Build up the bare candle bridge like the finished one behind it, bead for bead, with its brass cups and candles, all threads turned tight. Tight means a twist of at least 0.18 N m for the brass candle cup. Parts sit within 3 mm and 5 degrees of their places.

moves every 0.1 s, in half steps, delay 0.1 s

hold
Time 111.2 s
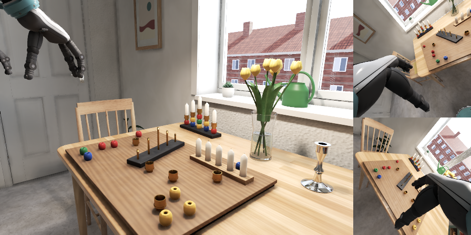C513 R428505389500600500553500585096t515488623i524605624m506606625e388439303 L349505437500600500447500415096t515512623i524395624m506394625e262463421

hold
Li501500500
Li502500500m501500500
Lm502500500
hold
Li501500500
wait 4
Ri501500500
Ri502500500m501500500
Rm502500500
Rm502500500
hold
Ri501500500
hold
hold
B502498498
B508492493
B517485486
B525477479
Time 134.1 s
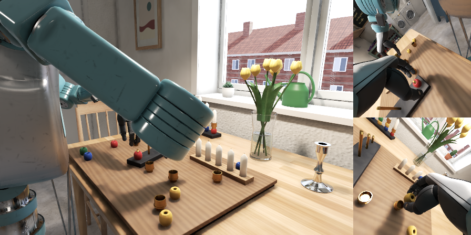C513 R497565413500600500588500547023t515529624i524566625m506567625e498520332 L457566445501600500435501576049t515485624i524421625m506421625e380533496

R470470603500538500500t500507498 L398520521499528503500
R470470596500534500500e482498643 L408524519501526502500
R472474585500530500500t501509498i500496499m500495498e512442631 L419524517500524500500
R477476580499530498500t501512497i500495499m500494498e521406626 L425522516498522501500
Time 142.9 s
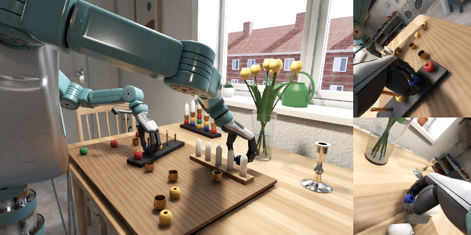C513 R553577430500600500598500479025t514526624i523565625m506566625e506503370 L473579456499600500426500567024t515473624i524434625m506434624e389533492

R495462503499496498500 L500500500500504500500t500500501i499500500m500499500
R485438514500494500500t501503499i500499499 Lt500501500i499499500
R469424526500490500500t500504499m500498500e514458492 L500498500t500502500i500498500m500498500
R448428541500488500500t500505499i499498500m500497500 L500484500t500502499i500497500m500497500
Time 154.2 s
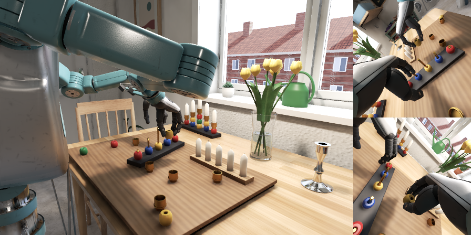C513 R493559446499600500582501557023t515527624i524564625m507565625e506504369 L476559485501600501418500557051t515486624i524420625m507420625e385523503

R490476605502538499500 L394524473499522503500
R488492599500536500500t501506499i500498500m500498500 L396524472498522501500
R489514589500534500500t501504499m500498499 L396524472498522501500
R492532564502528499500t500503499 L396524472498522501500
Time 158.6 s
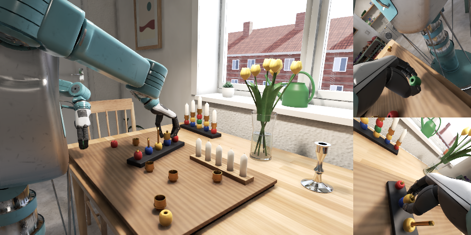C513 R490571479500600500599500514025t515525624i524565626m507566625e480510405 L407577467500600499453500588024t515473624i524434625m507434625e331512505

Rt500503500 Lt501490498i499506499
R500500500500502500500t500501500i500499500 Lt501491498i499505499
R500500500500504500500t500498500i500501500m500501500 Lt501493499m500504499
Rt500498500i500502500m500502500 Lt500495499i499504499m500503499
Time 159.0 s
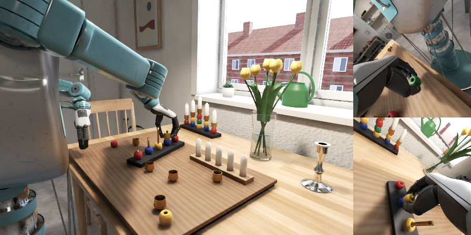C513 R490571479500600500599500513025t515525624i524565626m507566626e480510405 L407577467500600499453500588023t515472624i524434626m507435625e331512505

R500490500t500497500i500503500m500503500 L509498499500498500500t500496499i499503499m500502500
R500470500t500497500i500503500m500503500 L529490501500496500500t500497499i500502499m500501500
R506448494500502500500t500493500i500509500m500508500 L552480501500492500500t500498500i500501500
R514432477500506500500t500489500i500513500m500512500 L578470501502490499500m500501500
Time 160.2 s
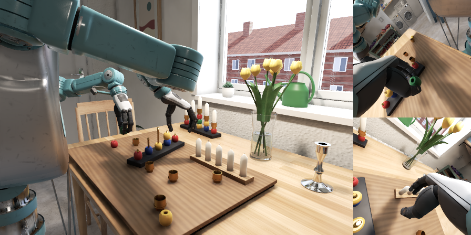C513 R504557449500600501600500497052t515513624i524581626m507580626e502504380 L451561467500600500436500577025t515474624i524434626m507435626e370526504

R497516389498514501500e520512415 L603462500500486500500t500499500
R491514390500514500500e517502417 L599468500501486497500
R486514393499512498500e517488424 L584478500501488497500
R484514402498512501500e515476437 L558496499502492499500i500501500m500500499
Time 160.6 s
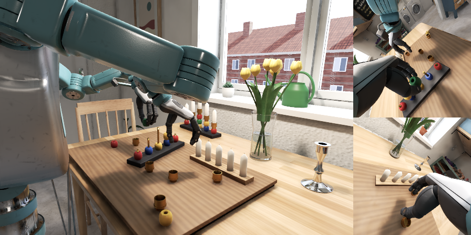C513 R504560428500600501599500488052t515513624i524581626m507580626e507505362 L471554467499600500429499571025t515474625i524434626m507435626e391523500

R485510418498510501500e511478449 L533508501502496499500
R487508440498506501500 L513508502
R490506464498504501500 L503504501
R495502484
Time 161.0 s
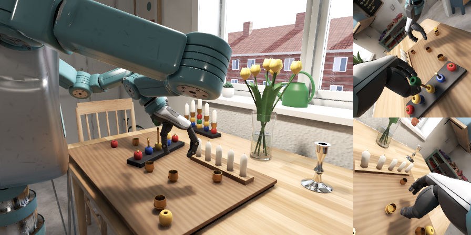C513 R501562408500600501598500480052t515513624i524581626m507580626e510502350 L482553467499600501426499567025t515474625i524434626m507434625e398522497

R500500496
R500500500
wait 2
L500502500
R500502500499500498500 L501504502
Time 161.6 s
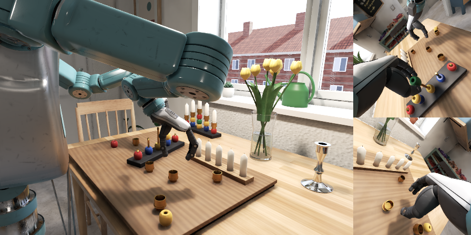C513 R500563405500600500598500479052t515513624i524581626m507580626e509502348 L482553467500600501426499567025t515474625i524434626m507434625e398522497

L501510502497500499500
L500518500
L500532500500500500500
L500546500
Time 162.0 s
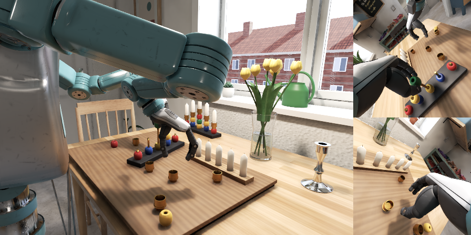C513 R500563405500600500598499479052t515513624i524581626m507580626e509503348 L482556467500600499426501567025t515474625i524434626m507434625e397523497

L500556500
L500560500
L500552500
L500536500
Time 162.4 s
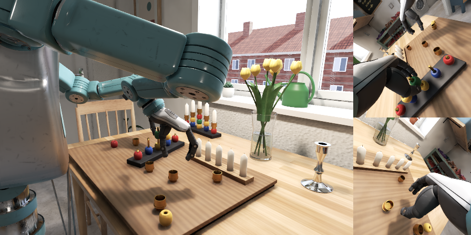C513 R500563405500600500598499479052t515513624i524581626m507580626e509503348 L482568467500600500426500567025t515474625i524434626m507434625e396527494

L500518500
L500506500
hold
hold
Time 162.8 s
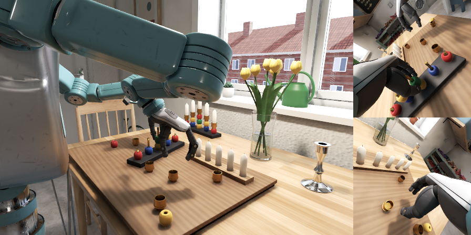C513 R500563405500600500598499479052t515513624i524581626m507580626e509503348 L482571467500600500426500567025t515474625i524434626m507434625e395528493

L500500500500502500500
L500498500500504500500t500499500i500500499
Lt500501500i500499500m500499500
L500496500
L500480500t500502500i500498500m500498500
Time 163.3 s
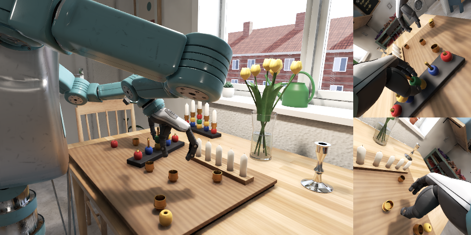C513 R500563405500600500598499479052t515513624i524581626m507580626e509503348 L482571468500600500427500568026t515474625i524433625m507434625e396528493

L500456500t500503500i500497500m500497500
L498432501500496500500t500505500i500493500m500494500
L492420502500490500500t500509500i500490500m500489500
L470430512498478501500t500510500i500490500m500489501
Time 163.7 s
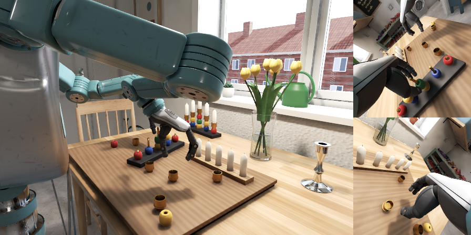C513 R500563405500600500598499479052t515513624i524581626m507580626e509503348 L482563468500600500426500568032t515477625i524430626m507431625e396526495

L444454523498468501500m500492500
L426486532500464500500
L419510533500462500500e404510526
L418528531499462503500t501500500
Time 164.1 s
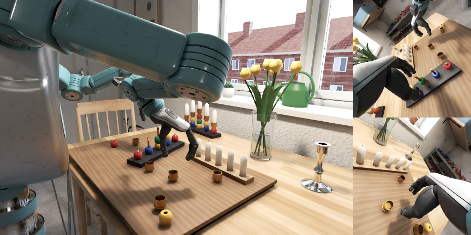C513 R500563405500600500598500479052t515513624i524581626m507580626e509503348 L472553472501600500414501551052t515487625i524420626m507420625e385525501

L419534533498462501500
L421538532500464500500i499500500
L421538532500464500500
L421538532501462502500
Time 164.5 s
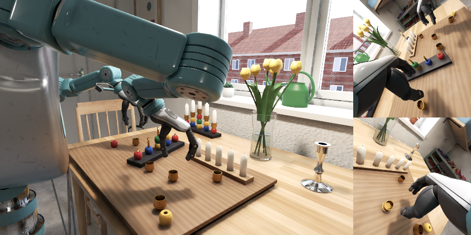C513 R500563405500600500598500479052t515513624i524581626m507580626e509502348 L455559479501600500403501525052t515487625i524420626m507419625e364527504

L423540531501462502500
L429542530500464500500
L436542525500468500500
L455538518500476500500
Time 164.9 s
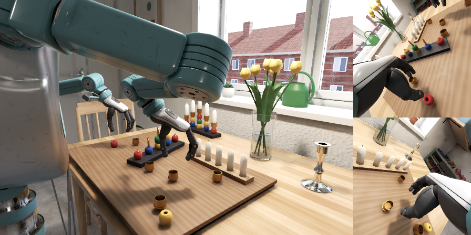C513 R500563405500600500598500479052t515513624i524581626m507580626e509502348 L438567485500600500400500498052t515487625i523420626m507419625e344525502

L476532510501486502500
L490518506501494502500
hold
hold
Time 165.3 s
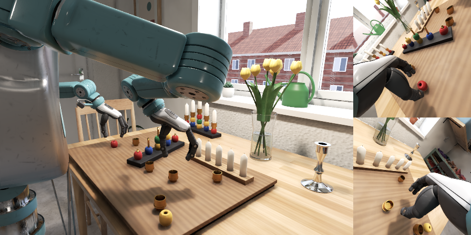C513 R500563405500600500598500479052t515513624i524581626m507580626e509503348 L432574488500600500401500486052t515487625i523420626m507419625e336524499

hold
R513504487500488500500 L501516497t500495500i500506500m500505501
R525506473500474500500 L499530498t500489500i500511500m500511501
R534508463500466500500 L499538498t500488500i500512500m500512500
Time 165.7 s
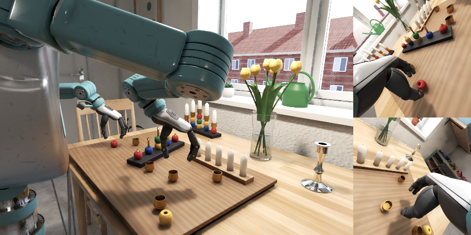C513 R502564404501600500599499485052t515513624i524581626m507580626e510502347 L432576488500600500401500486048t515485625i523423626m507422626e336525499

R533508458501462502500 L499538498t500490500i500506500m500506500
R532510457501462502500 L499532498t500496499i500505499m500506499
R528510454500462500500 L499520498t500500499m500502499
R522512451500462500500 L500508500t500493498i500506499m500505498
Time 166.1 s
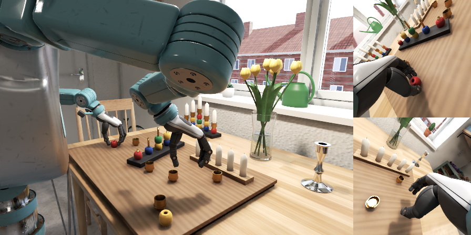C513 R509565395500600500599500512052t515513624i524581626m507580626e508496328 L432583488500600500401500486027t516474624i523432625m507432625e336527497

R516512450500462500500 Lt501483495i499509498m499508497
R509512450500462500500 Lt502473491i498514496m499513495
R502514450500462500500 L503496501t503471490i498515495m499513495
R492514449500464500500 L506478499500504500500t502475491
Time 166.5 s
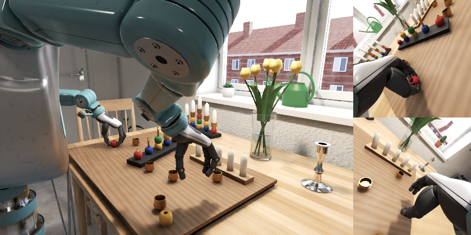C513 R512568385500600499592500539052t515513624i524581626m507580626e501491311 L432584488500600500401500486021t516471623i524435625m506435624e336528496

R484514451501464502500 L513458494500508500500t502478493i498513496m500511496
R474512455501462502500 L534442486500514500500t501483495i498510498m500508498
R469512458500462500500 L560436475500522500500t501488496i499507498m500506498
R465510463500462500500 L581438467498526501500t500492498i499505499m500504499
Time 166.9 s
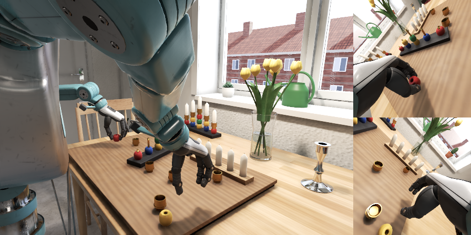C513 R507571374500600499578500563052t515513624i524581626m507580626e491486297 L437574486500600500400500494021t516471624i524435625m506434625e340527499

R460510466501462502500 L590444463498526501500t500495499i499504499m500503499
R457510468501462502500 L594448461500526500500t500497499i499503499m500502499
R456510471500464500500 L594452461500526500500t500497499
R462508476500472500500 L595452463500526500500m500501500
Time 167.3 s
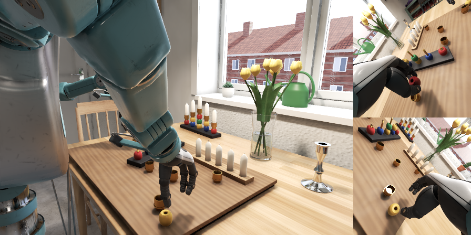C513 R499573367500600500558500582052t515513624i524581626m507580626e483481290 L456563478500600500401500513023t515473624i524435625m506434625e361530501

R469506484501480502500 L595454463499526498500t500494499m500502500
R482504490501488502500 L590458463499526498500t501489498i499505499m500504499
L581468467500522500500t501486497i499506498m500506498
R499502498 L558486476502516499500t501488497
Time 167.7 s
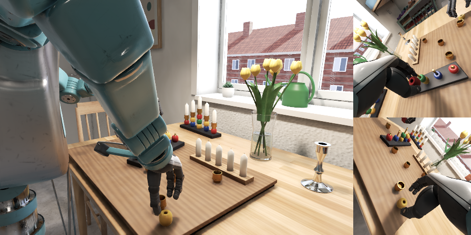C513 R494574364500600500546500589052t515513624i524581626m507580626e479479287 L475553470499600500405500532023t515473624i523435625m506434625e385528499

L536502485501508497500t501490497i499507498
L516508492499504498500t500492498i499506499m500505499
Lm500504499
R501500502 Lt500492499i499505499
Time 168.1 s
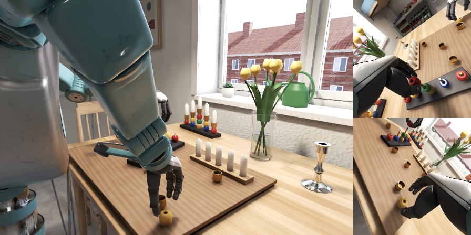C513 R493574364500600500546500589052t515513624i524581626m507580626e479479287 L482553467500600500407500538022t515473624i524436625m506435625e394526496

Lt500493499
Lt500495499i500503499m501502499
Lt500496499
R500502500t500504500i500497500m500497500 Lt500498500i500502500m501501500
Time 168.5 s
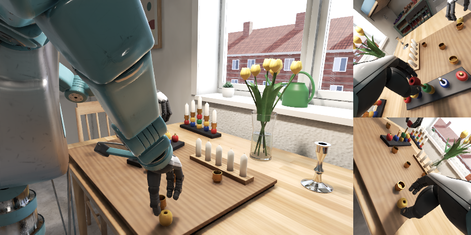C513 R494574364500600500546500589052t515513624i524581626m507580626e480479287 L482553467500600500407500538023t515473624i524436625m506435625e394526496

R499514498t500510500i500492500m500491500 L498502501i500501500
R499528498499500498500t500513500i500488500m500487500 L498506501t500498500m500501500
R500536500t500505500i500494500m500494500 L500514500502498499500m500500499
R500536500t501510498i500494498m499495498 L500520500t501498499
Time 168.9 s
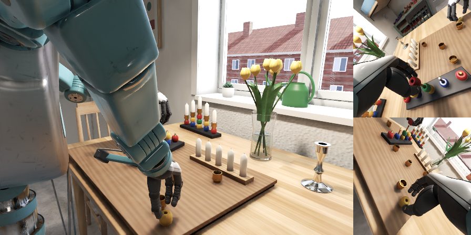C513 R493578364500600500546500589033t515523624i524572626m507571626e481481288 L482554467500600500407500538024t515474625i524436626m507434625e394526496

R500530500t499500500i500496500m500497500 L500526500500500500500
R500520500t500502500i500496500m500496500 L498530501m500501500
Rt500502500i500499500m500499500 L500532500t500497499
Rt502518495i499493498m499493497 L500530500t500495499i499503499m500503500
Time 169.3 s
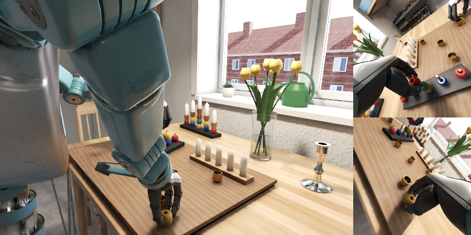C513 R494583364500600500546500589027t515526624i524567626m507567625e485484291 L482560467500600500407500537025t516474624i524435626m507434625e393528495

Rt503530488i498487495m499487494 L500524500t500494499
R500498500t502527490 L500516500
R500486500i498486495m500486494 L500508500
R500474500t502522492i499487496m500486495
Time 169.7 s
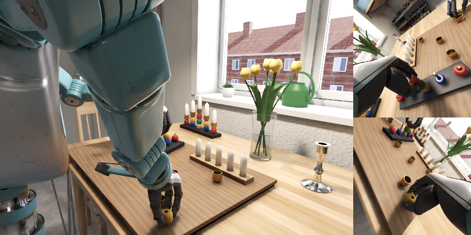C513 R494583364500600500546500589021t516530623i523566625m506567625e485484291 L482564467500600500407500537024t516473624i524435625m507434625e392530494

R500470500t502520493i499488497m500488496 Lt500496499
R500472500t501517495i499491498m500490497
R500482500t501514496i498493499m500492498
Rt500511497i499495499m500494498
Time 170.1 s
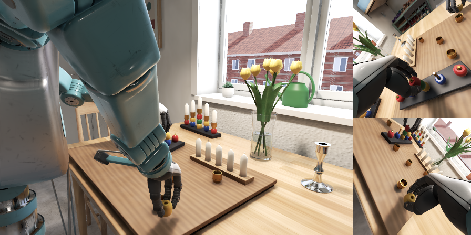C513 R494577364501600500546500589022t515530623i524566625m506567625e481481289 L482564467500600500407500537024t515474624i524435625m507434625e392530494

R500500500t500508498i499496499m500495498
Rt500505499i500497499m500496499
Rt500504499m500497499
R498492508i499498499m500496499 Lt500498500i500501500m500501500
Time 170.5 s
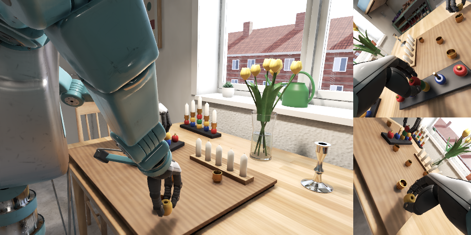C513 R493577364500600500546500589023t515528624i524566625m507567625e481481288 L482564467500600500407500537024t515474624i524435625m507434625e392530494

R496480524t500506499 L498500501500502500500t500499500i500501500m500501500
R490472548t501509498i499497499m500495498 L498500501500504500500t500501500i500499500m500499500
R482474574t501512497i499495499m500494498 Lt500502500i500498500m500498500
R479480595t501513497 L500490500t500503500i500497500m500497500
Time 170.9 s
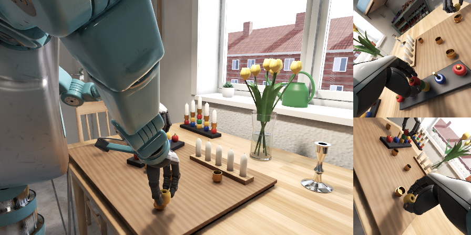C513 R492573371501600500546500589024t515528624i523566625m507566625e483481290 L481564467500600500408500539026t515475624i524434626m507433626e391530494

R476482606i499494499m499493498 L500472500t500503500i500497500m500497500
R476482609e577544598 L495454510500498500500t500508500i500490500m500491500
R476484609t500511497 L486444530500494500500t500511500i500487500m500488500
R477486604500504500500t500509498i500496499m500495498 L474444553500490500500t500508500
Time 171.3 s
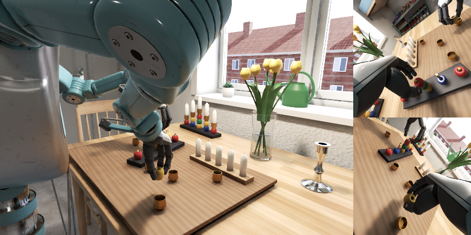C513 R487569393500600500546500589023t515529624i523566625m506566625e497491305 L481558469500600500407500538038t515480624i524427626m507427626e392528496

R478488594500512500500t500507498i500497499 L466450570500486500500t500505500
R482488577500522500500t500506499m501497499 L459458579500486500500m500499499
R486490561502530499500t500505499i500498500 L456462581498486501500
R489492551502536499500 L458464577500488500500
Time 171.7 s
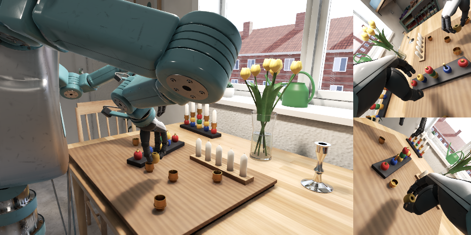C513 R483567410500600499554501584023t515528624i524565625m506566625e507499329 L474548481500600500405500530052t515486624i524419626m507419626e385523503

R490494548500540500500e503532589 L465468569501488502500
R490494548500540500500t500505499m500497499e498528593 L474476556501490502500
R490492548500538500500t500504499i499499499m500498499 L480482540500494500500
R487494548500538500500t500502500 L489490523
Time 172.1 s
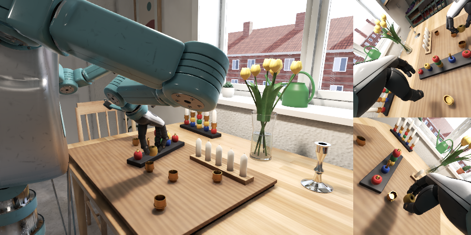C513 R481565422500600500577500564024t515527624i524566625m507567625e508506347 L466541497500600500402500521052t515487624i524419626m507420625e377519508

R488494550502540499500i499500500m500499500 L495496510
R490494548500540500500t500504499i500499500m500497499
R490492548500538500500t501508498i500497500m499496499
R489492547500538500500t501507498e469516575
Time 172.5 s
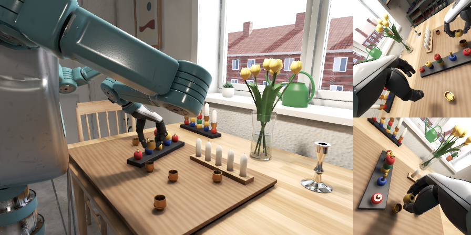C513 R478564432499600500592501539025t515527624i523566625m507567625e503513365 L465540499500600500402500521052t515487624i524419626m507420625e375518509

R487494548500538500500e471500579
R490492548502538499500t500505499m500496499e474484580
R491492550502540499500e473474578
R490492548500540500500e473464578
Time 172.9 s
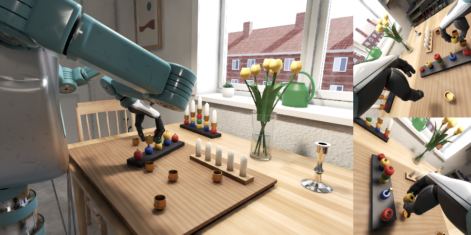C513 R476562441499600500599501515024t515528624i524566626m506566625e497513381 L465540499500600500402500521052t515487624i524419626m507420625e375518509

R490492548500538500500t500505499i500498499m500497499e469460575
R491494546500534500500t500504499m500498499e469464564
R490494541500528500500i500499499e469470552
R492496529500518500500e477478535
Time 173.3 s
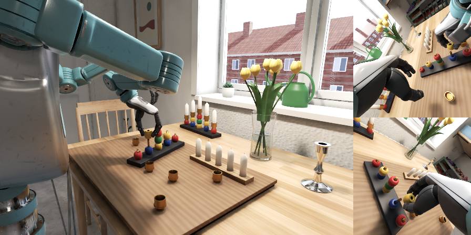C513 R474561452500600500599500484024t515527624i524566625m506566625e491506396 L465540499500600501402500521052t515487624i524419626m507420625e375518509

Rt500508498i499497499m500496499
Rt501511497i499495499m500494498
Rt501513497i499494499m500493498
hold
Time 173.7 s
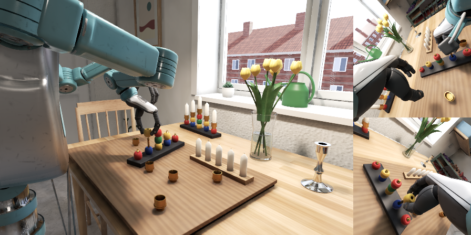C513 R473560455500600500598500479023t515528624i524566625m506566625e488503401 L465540499500600500402500521052t515487624i524419626m507420625e375518509

hold
R501502502t501510498i499495499m500495499
R503506501t500508498i500497499m500496499e502492503
R503512501t500506499m500497499
R500518500t500504499i500498500
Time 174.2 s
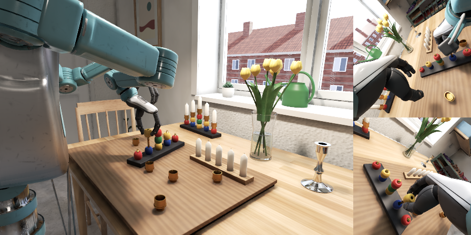C513 R473561455500600500598500479023t515528624i524565625m507566626e488503401 L465540499500600500402500521052t515487624i524419626m507420625e375518509

R500526500t500503499i499499500m500498499
R500530500t500503499
R500532500t500502500e491526496
R500530500t500504499e489532493
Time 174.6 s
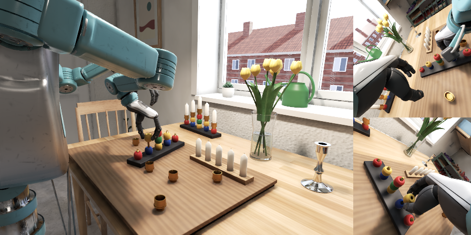C513 R473566455500600500598500479024t515527624i523566625m507567625e487505401 L465540499500600500402500521052t515487624i524419626m507420625e375518509

R500524500t501507499i500498499m500496499e489530493
R500516500e492520495
Re496512498
R500502500
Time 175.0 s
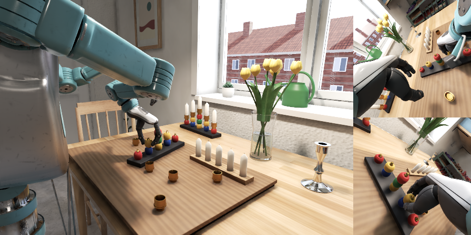C513 R473571455500600500598500479024t515527624i523566625m507566625e485510400 L465540499500600500402500521052t515487624i524419626m507420625e375518509

hold
Rt500505499m500497499
Ri500498500
R500500500500502500500t500502500i500499500m500499500
